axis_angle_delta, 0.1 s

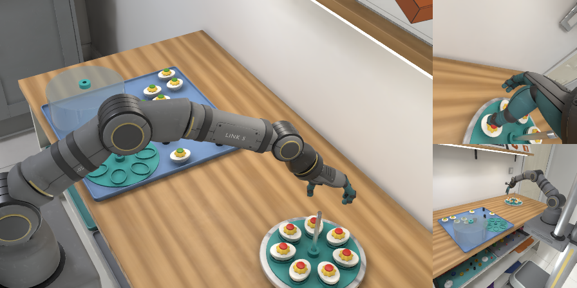R 681 -160 114, 15 18 -97, 75 -66 -1, 62, tips 12 2 105, 20 77 106, 6 76 106. Base. Camera 11 -833 1021, 38 67 -64, 87 -50 0

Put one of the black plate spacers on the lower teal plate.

position: -0.5 6.8 0.4; rotation: 0.79 -0.62 0.01 2.0; gripper: 6.2; thumb: 0.0 0.0 0.0; index: 0.0 0.0 0.0; middle: 0.0 0.0 0.0
base: 0.0 0.0 0.0
